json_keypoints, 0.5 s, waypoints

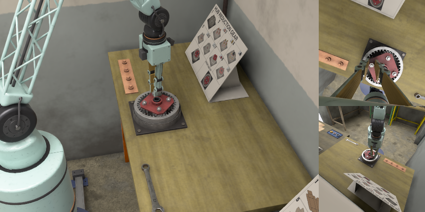R 257 -533 897, 0 0 -100, -97 -24 0, 23. Camera -1043 -289 1938, 74 -15 -65, -21 -98 -1
{"arm": {"points": [257.1, -532.5, 1016.6, 277.7, -527.3, 896.6, 236.2, -537.7, 896.6]}}

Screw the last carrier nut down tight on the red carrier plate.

{"arm": {"points": [261.9, -529.3, 1016.6, 272.1, -510.4, 896.6, 251.3, -548.5, 896.7]}}
